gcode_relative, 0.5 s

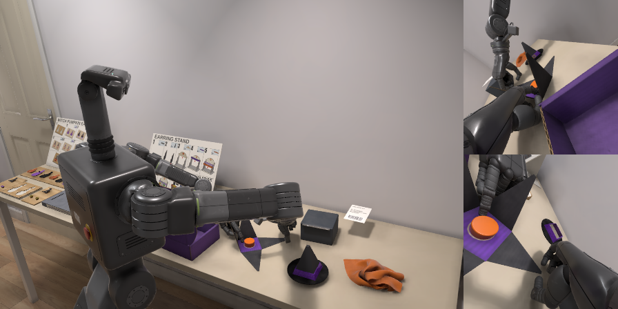R 579 -76 14, 17 -7 -98, 53 85 3, 12, tips 17 28 107, 18 67 108, 6 43 75, -10 40 66, -21 39 60. L 447 97 -2, 4 -15 -99, -28 95 -15, 0, tips 32 -78 95, 29 -111 120, 5 -40 64, -10 -37 59, -22 -37 55. Base. Camera -288 -956 867, 55 75 -38, 79 -61 -7

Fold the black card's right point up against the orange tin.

T1 G91 G1 X6.9 Y3.5 Z-15.8 A-0.1 B0.1 C3.1 S12.3
T2 M100 (index) 0.4 0.8 0.9
